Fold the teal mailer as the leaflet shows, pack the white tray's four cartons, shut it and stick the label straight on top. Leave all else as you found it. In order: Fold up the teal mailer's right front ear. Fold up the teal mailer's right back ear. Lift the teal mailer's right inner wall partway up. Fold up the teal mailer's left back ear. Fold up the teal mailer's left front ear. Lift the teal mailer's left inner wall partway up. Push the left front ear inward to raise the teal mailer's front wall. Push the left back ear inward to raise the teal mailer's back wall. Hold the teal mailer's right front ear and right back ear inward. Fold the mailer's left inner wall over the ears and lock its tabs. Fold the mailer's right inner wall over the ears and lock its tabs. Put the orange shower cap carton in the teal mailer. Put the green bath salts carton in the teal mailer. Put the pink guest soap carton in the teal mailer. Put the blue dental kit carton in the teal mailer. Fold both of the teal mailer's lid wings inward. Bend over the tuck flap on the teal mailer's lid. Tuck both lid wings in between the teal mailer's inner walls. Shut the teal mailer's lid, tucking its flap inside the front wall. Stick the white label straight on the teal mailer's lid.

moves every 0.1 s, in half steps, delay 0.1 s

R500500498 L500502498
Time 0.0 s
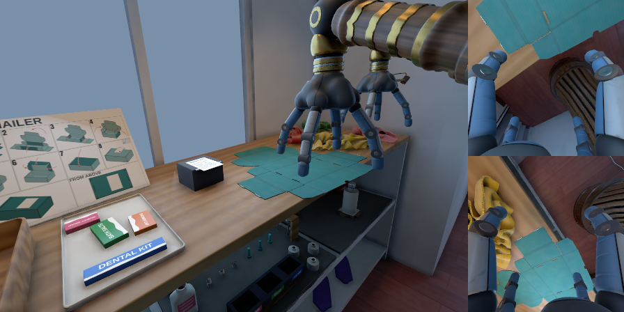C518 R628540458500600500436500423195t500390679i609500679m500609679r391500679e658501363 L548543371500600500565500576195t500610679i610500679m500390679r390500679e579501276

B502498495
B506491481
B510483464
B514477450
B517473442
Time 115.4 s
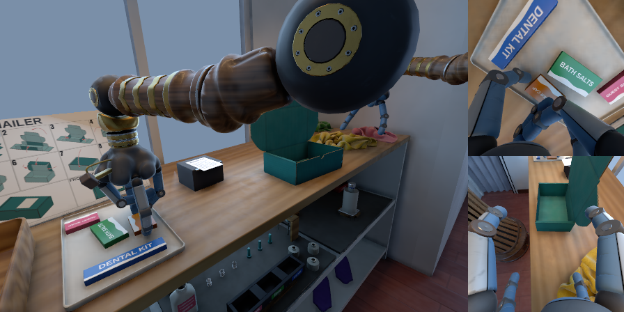C518 R615536464438567459501552585195t500390678i610500679m500609679r391500679e669494389 L437573361500600500419500441000t500465616i553500680m500506645r448500680e522497302

Li493500499m500505495r507500499
Lt500501502m500505496
Lt500501501i494499499r506500499
Lr508500498
Lt500500502i494499499m500505495
Lt500500503r509500497
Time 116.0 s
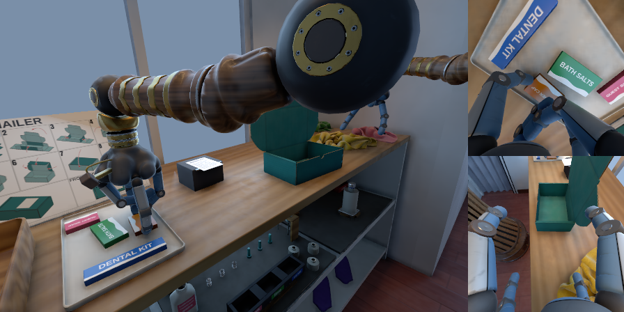C518 R615536464438567459501552585195t500390678i610500679m500609679r391500679e669494389 L437573361500600500419500441000t500467616i548500679m500507645r453500679e522497302

Lt500499504i493500499
L501498498t500499505
L501474498500496500500
L504448501500492500500
L526436512500486500500
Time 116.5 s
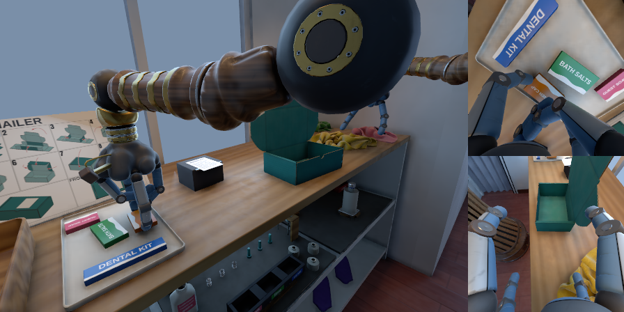C518 R615536464438567459501552585195t500390678i610500679m500609679r391500679e669494389 L437569361500600500421499439000t500466617i545500679m500506646r458500678e522497301

L551440524501480498500t500501501i501500500m500505495r496500502
L570462536501480498500r494500502
L550486526t500501502
L521500509498496499500t500500503
Lt500499504m500505495
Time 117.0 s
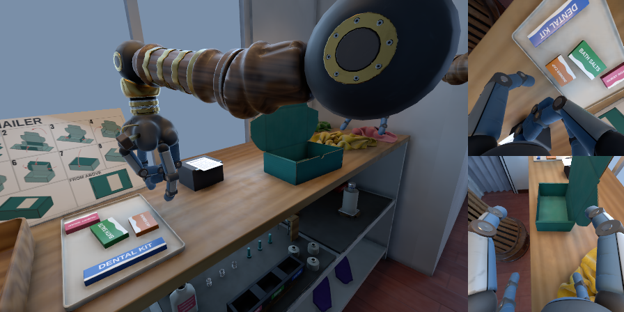C518 R615536464438567459501553585195t500390678i610500679m500609679r391500679e669494389 L449558368499600500429500429000t500467616i544500679m500507645r456500679e528499301

hold
L501502498500500500500t500499505i505500500r495500500
L501500498t500500505
Lt500501502i505500500m500505496r495500500
Lt500501501i505500500m500505495r494500500
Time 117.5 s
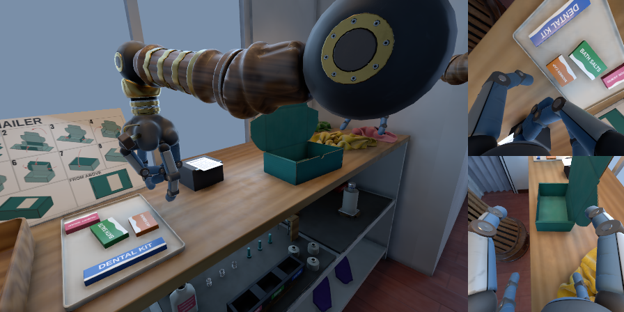C518 R615536464438567459501552585195t500390678i610500679m500609679r391500679e669494389 L449558368499600500430499429000t500466617i548500679m500506645r451500679e528498301

Li506500500r494500500
Lt500500502i506500500r494500500
Lt500499503i505500500r495500500
Lt500499504m500504495r497500500
Lt500499505
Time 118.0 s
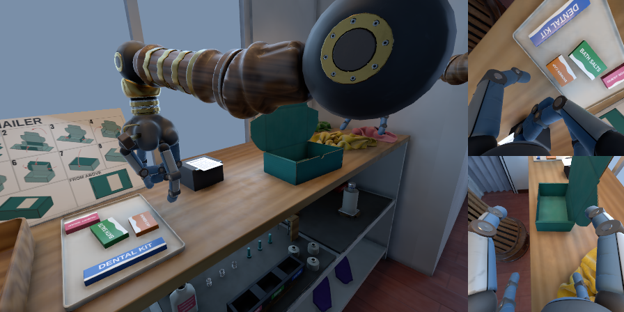C518 R615536464438567459501552585195t500390678i610500679m500609679r391500679e669494389 L449558368499600500430499429000t500467616i556500679m500508644r443500679e528498301

hold
Lt500500506m500504496
Lt500500506
Lt500500505
L499502497t500500506m500504496
L482518484500506500500t500500505m500504496
L457542467500516500500
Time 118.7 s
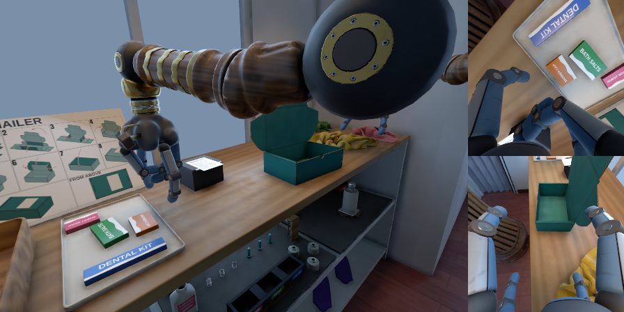C518 R615536464438567459501552585195t500390678i610500679m500609679r391500679e669494389 L449558368499600500430499429000t500466616i557500679m500507644r443500679e528498301

L449554464501518498500t500500506m500504497
L458552470503514499500
L474546481502508501500
L494538491t500501506
L502524497t500501505
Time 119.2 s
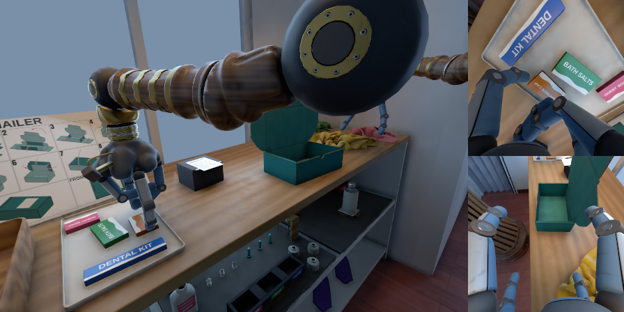C518 R615536464438567459501552585195t500390678i610500679m500609679r391500679e669494389 L438571361501600500421501438000t500465616i557500679m500506645r443500679e523497301

L501510498
Lt500500506
hold
Li495500500r505500500
Lt500501506i496501501r505500501
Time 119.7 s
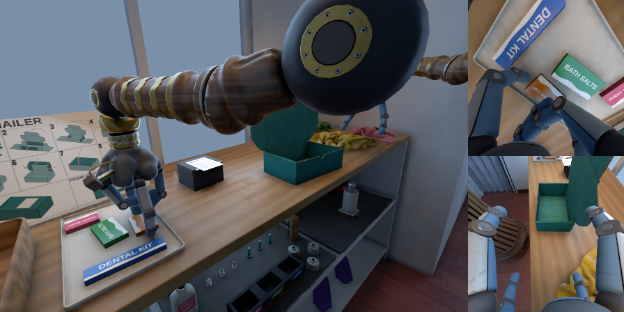C518 R615536464438567459501552585195t500390678i610500679m500609679r391500679e669494389 L438574360500600500421500438000t500465616i557500679m500506645r443500679e523497301

Lt500501506
Lt500501505i496501501r505500500
Li495501501r506500500
Lt500500506r506500500
Lt500500505i497501500r506500499
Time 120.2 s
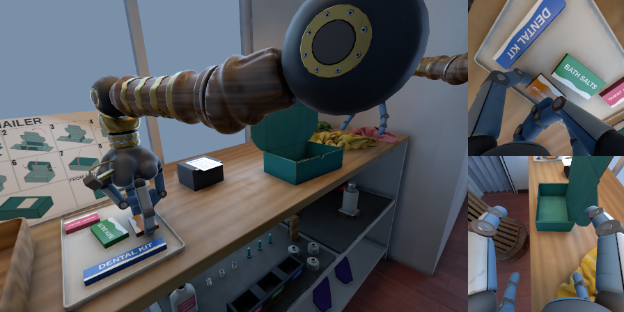C518 R615536464438567459501552585195t500390678i610500679m500609679r391500679e669494389 L438573360500600500421500438000t500465616i551500680m500506645r451500679e523497301

Lt500501506
Lt500501505r504500499
Lt500501502r505500499
Lt500501501r506500499
Lr506500499
Lr506500499
Lt500500503m500505495
L501484498502498501500t500500504
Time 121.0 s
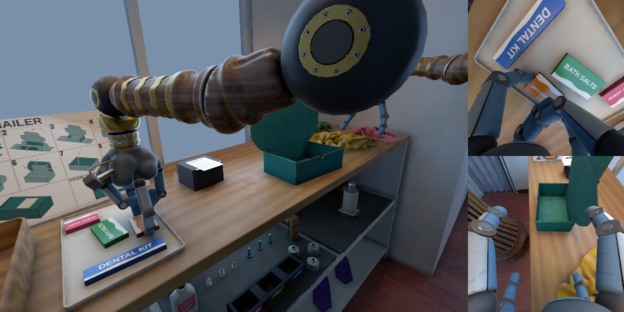C518 R615536464438567459501552585195t500390678i610500679m500609679r391500679e669494389 L438573361500600500421500438000t500467616i551501680m500507645r456500679e523497301

L502456497502494501500t500499505
L519438508500488500500r503500498
L542436523500482500500t500499506r501500498
L567452537500482500500
L583474545498484499500
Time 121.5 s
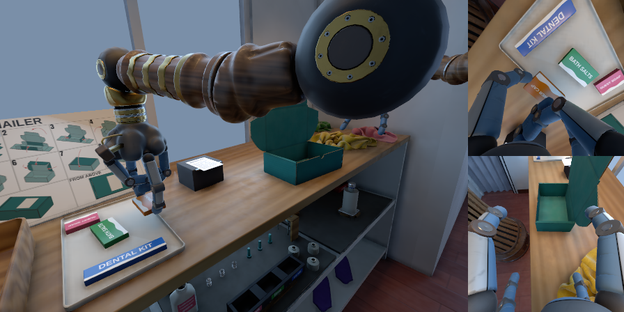C518 R615536464438567459501552585195t500390678i610500679m500609679r391500679e669494389 L444560364499600501429500430000t500466617i552501681m500506645r456500678e526498300

L591488550499484497500
L593490551499484497500
L591488550500484500500t500501502m500505495r500500501
L591488550501484498500t500501503r502500501
L593490548499484497500r504500501
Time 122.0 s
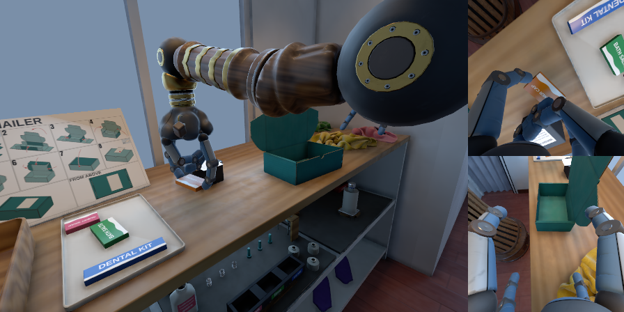C518 R615536464438567459501552585195t500390678i610500679m500609679r391500679e669494389 L470555378499600500441499419000t500466616i551501681m500506645r454500679e536500299

L590488549501486498500t500500505i497500500r504500501
L591488550501486498500t500500506r504500500
L591490550501484498500t500500505r504500499
L590490549501484498500
L590490549501484498500
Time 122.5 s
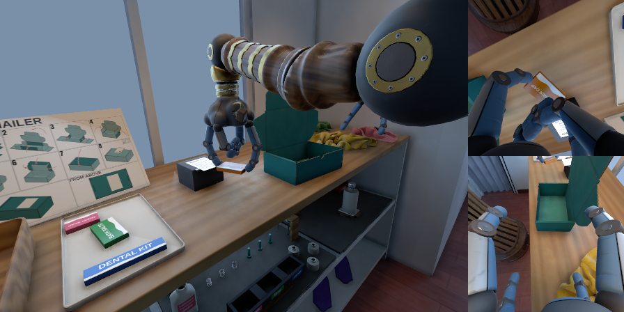C518 R615536464438567459501552585195t500390678i610500679m500609679r391500679e669494389 L495552393499600500454500411000t500466616i552501681m500506645r455500680e541501300

L588492552501484498500
L587494557501482498500
L585496560501480498500
L585498560501480498500
L582498561501480498500
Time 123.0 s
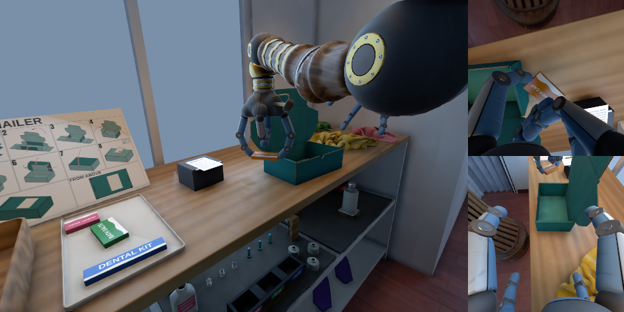C518 R615536464438567459501552585195t500390678i610500679m500609679r391500679e669494389 L520550409499600500471499404000t500466616i552501681m500506645r456500680e541499308

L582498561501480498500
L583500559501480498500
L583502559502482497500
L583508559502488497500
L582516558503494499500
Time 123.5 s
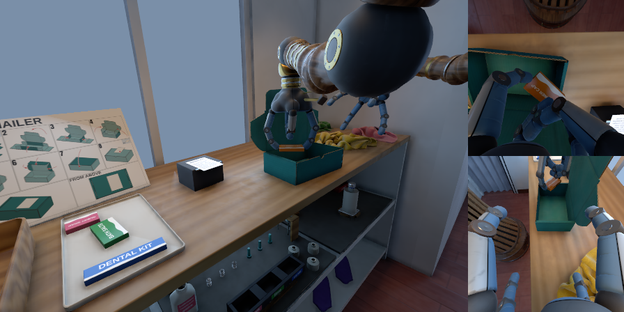C518 R615536464438567459501552585195t500390678i610500679m500609679r391500679e669494389 L544550427500600499489499401000t500466616i552501681m500506645r456500680e541495322

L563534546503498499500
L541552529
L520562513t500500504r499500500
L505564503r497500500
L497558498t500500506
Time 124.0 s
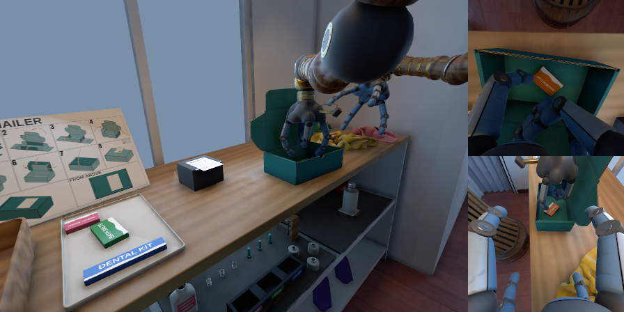C518 R615536464438567459501552585195t500390678i610500679m500609679r391500679e669494389 L557562436499600499491499400000t500465616i549501681m500506645r457500679e544491333

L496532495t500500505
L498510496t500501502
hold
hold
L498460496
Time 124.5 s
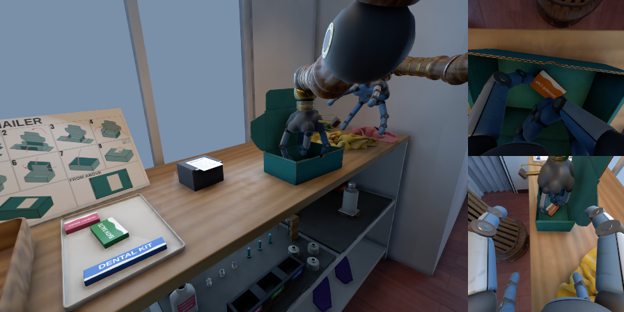C518 R615536464438567459501552585195t500390678i610500679m500609679r391500679e669494389 L557568436500600500491500400000t500466616i549501681m500507645r455500679e544491333

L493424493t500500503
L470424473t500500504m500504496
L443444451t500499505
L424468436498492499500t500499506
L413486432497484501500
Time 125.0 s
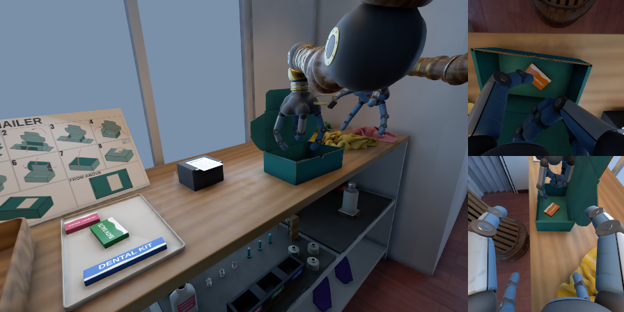C518 R615536464438567459501553585195t500390678i610500679m500609679r391500679e669494389 L548552429500600501492501400000t500466616i549501681m500507644r455500679e543494326

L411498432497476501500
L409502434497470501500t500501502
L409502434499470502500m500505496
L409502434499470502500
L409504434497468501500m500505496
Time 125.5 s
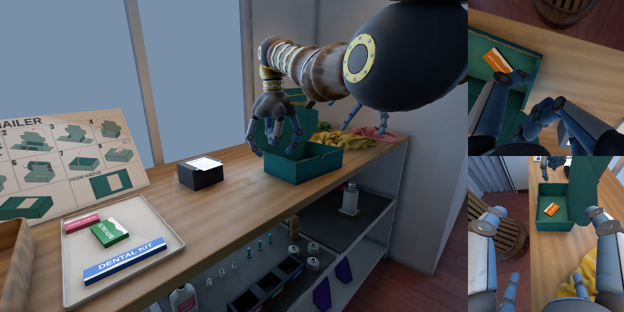C518 R615536464438567459501553585195t500390678i610500679m500609679r391500679e669494389 L524551411500600501517501401000t500466616i549501681m500507645r455500679e542499311

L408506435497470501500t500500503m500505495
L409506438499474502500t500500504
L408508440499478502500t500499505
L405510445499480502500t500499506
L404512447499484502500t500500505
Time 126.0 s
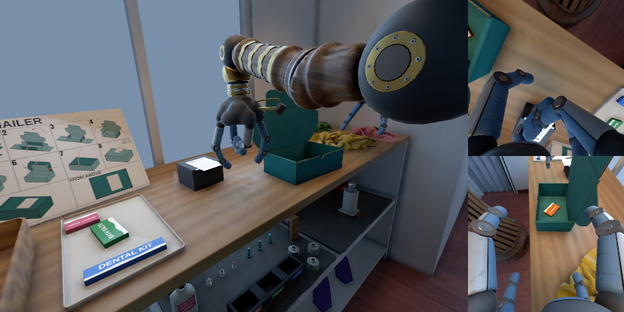C518 R615536464438567459501553585195t500390678i610500679m500609679r391500679e669494389 L498552394500600500541500409000t500466616i549501681m500507645r455500679e542501302

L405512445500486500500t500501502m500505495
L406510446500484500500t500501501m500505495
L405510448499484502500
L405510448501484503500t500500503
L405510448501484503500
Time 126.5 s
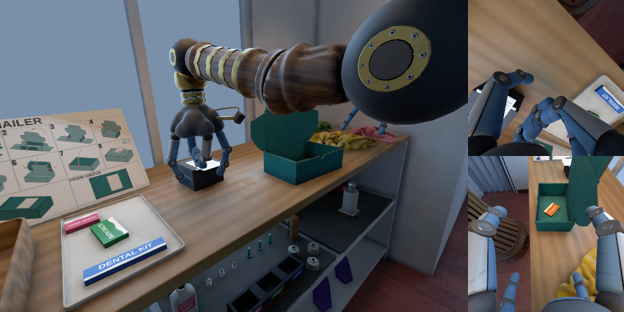C518 R615536464438567459501552585195t500390678i610500679m500609679r391500679e669494389 L471555380501600500555500416000t500467616i549501681m500508644r455500679e538500301

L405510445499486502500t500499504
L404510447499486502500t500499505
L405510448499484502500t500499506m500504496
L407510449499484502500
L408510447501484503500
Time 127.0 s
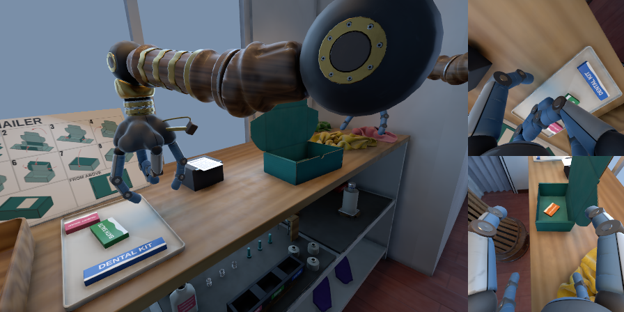C518 R615536464438567459501552585195t500390678i610500679m500609679r391500679e669494389 L444558366501600500567499425000t500466616i549501681m500507645r455500679e528498304

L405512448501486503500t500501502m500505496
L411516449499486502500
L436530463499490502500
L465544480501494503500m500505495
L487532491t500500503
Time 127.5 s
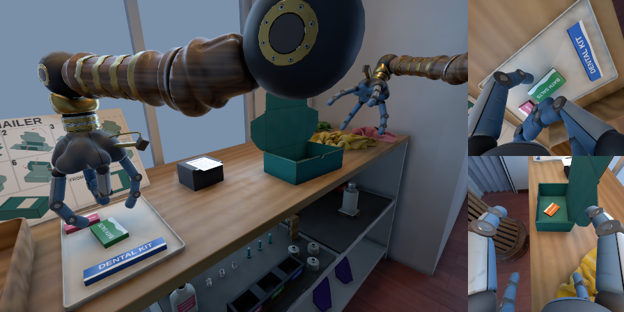C518 R615536464438567459501552585195t500390678i610500679m500609679r391500679e669494389 L422564354501600500575499434000t500467616i549501681m500507645r455500679e515493307

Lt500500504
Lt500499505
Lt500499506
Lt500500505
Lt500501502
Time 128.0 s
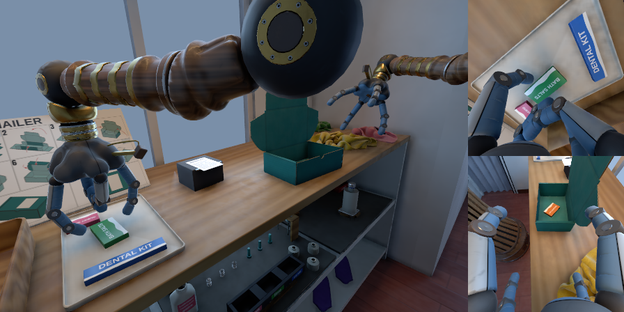C518 R615536464438567459501552585195t500390678i610500679m500609679r391500679e669494389 L421567353500600500575500434000t500466616i549501681m500507645r455500679e514493307

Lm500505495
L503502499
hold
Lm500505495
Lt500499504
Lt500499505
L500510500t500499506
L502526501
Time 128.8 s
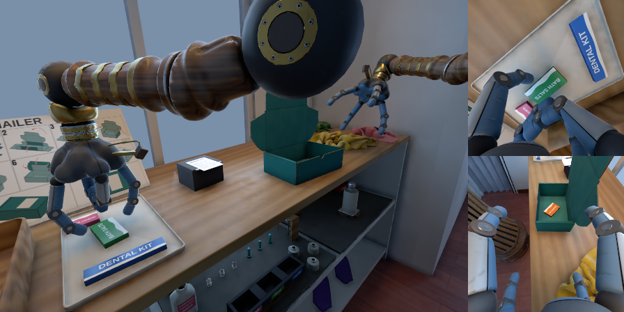C518 R615536464438567459501552585195t500390678i610500679m500609679r391500679e669494389 L421567353500600500575500434000t500466616i549501681m500508644r455500679e514493307

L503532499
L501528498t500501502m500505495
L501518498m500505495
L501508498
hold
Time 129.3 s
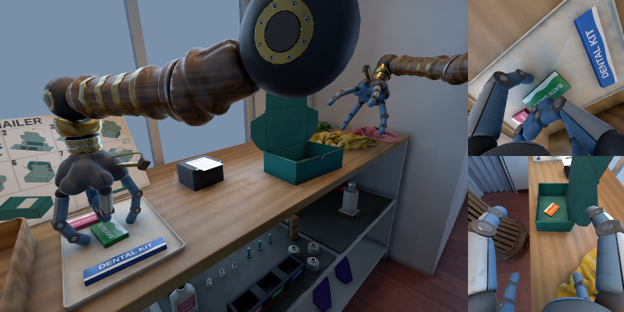C518 R615536464438567459501552585195t500390678i610500679m500609679r391500679e669494389 L421573354500600500575500434000t500467616i548502681m500507645r455500679e514493307

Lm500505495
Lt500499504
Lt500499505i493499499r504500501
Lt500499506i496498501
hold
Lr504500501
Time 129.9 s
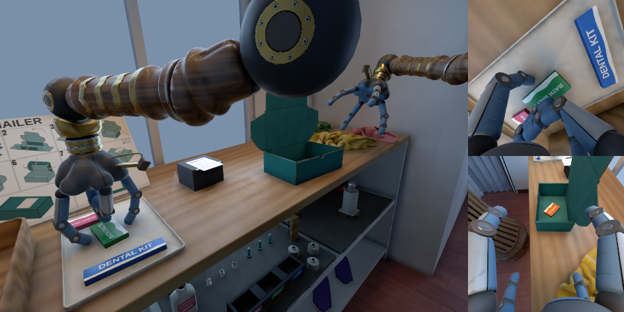C518 R615536464438567459501552585195t500390678i610500679m500609679r391500679e669494389 L421573354500600500575500434000t500466616i544501681m500507645r458500680e514493307

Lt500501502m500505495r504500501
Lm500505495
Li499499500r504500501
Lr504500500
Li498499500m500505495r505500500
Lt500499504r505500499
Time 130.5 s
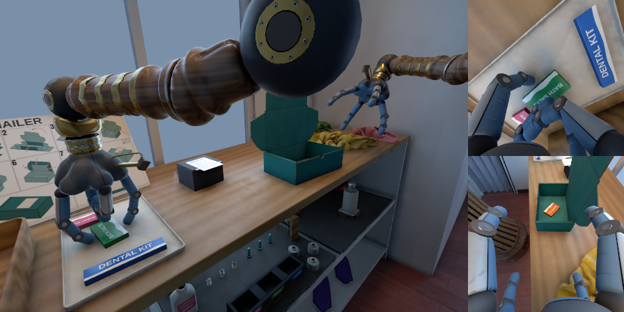C518 R615536464438567459501552585195t500390678i610500679m500609679r391500679e669494389 L421573353500600500575500434000t500467615i544500681m500508644r463500681e514493307

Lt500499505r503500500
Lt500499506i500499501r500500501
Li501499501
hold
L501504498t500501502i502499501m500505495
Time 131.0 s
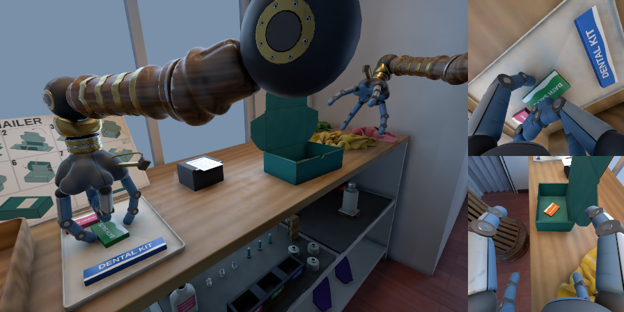C518 R615536464438567459501552585195t500390678i610500679m500609679r391500679e669494389 L421573354500600500575500434000t500467616i543499682m500508645r467500682e514493307

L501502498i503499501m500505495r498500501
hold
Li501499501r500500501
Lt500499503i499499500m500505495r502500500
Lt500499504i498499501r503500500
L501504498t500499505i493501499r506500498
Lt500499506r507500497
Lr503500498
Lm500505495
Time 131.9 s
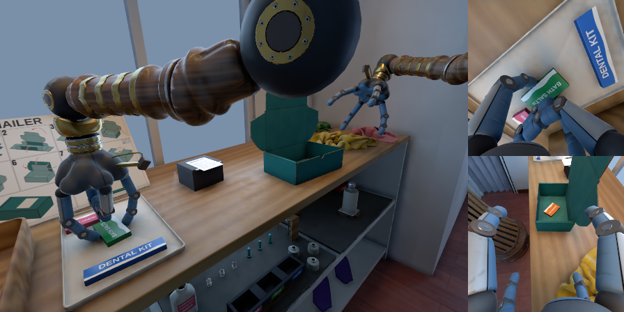C518 R615536464438567459501552585195t500390678i610500679m500609679r391500679e669494389 L421573354500600500575500434000t500466616i539500682m500507645r472500680e514493307

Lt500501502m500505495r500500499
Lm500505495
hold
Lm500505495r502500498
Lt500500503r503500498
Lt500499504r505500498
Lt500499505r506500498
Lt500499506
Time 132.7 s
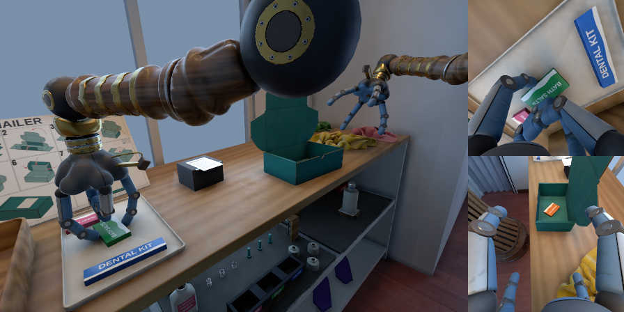C518 R615536464438567459501552585195t500390678i610500679m500609679r391500679e669494389 L421573354500600500575500434000t500466616i539500682m500508644r472500679e514493307

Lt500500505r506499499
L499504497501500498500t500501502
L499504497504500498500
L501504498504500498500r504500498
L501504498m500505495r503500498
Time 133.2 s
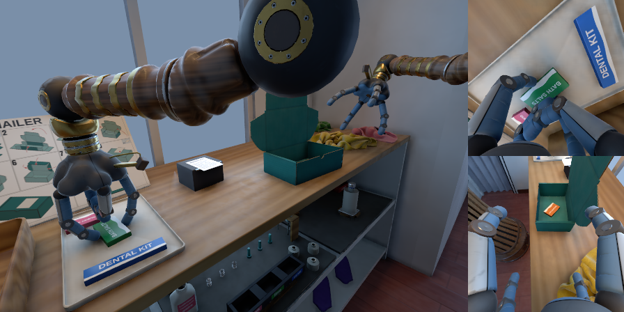C518 R615536464438567459501552585195t500390678i610500679m500609679r391500679e669494389 L421573353501600502575500434000t500467616i540500682m500508644r474500679e513493307

L501492498t500499504m500505495r501500499
L501472498496498502500r500501499
L511448505495496504500t500499505m500505494r499500500
L531430515499494502500t500499506r500501500
L555440526500492500500
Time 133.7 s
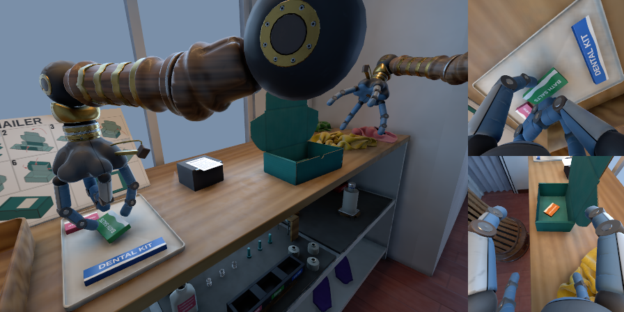C518 R615536464438567459501552585195t500390678i610500679m500609679r391500679e669494389 L423565354500600500577501436000t500466615i538500681m500508644r473500679e515493307

L576468540498492499500m500505495r501500500
L573490538t500501502m500505495r500499500
L537498520501498498500m500505495
hold
Lt500500503m500505495
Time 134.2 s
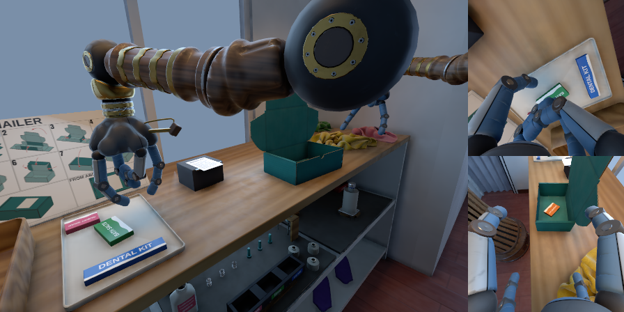C518 R615536464438567459501553585195t500390678i610500679m500609679r391500679e669494389 L437558362499600500580501440000t500467615i537500681m500508644r473500679e524497305

L499502497500500500500i504500499r496500499
L501500498t500499504
Lt500499505i504500499m500505495r496500499
Lt500499506i504500499r496500499
Lt500500505r495500500
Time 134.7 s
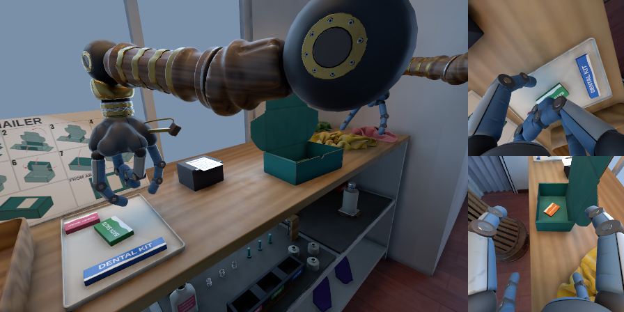C518 R615536464438567459501552585195t500390678i610500679m500609679r391500679e669494389 L437558362499600500580501440000t500466616i540500680m500508644r469500678e524497305

Lt500501502i501500499m500505495r494500501
Lr493500501
Lr493500501
Lt500500503m500505495
Lt500499504m500505495
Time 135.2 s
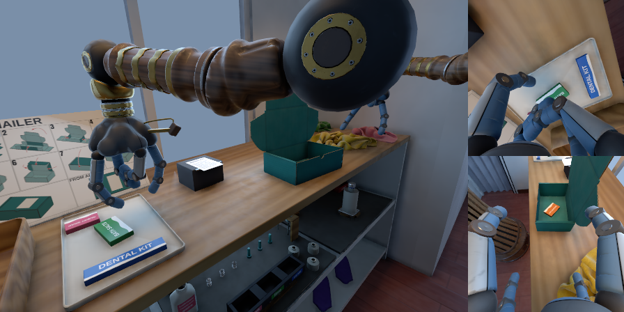C518 R615536464438567459501552585195t500390678i610500679m500609679r391500679e669494389 L437558362499600500580501440000t500467615i542500679m500508644r460500678e524497305

hold
Lt500499505
Lt500499506
L493508493
L469526482500502500500m500505495
L448544471500504500500t500501502m500505495
L439552465m500505495
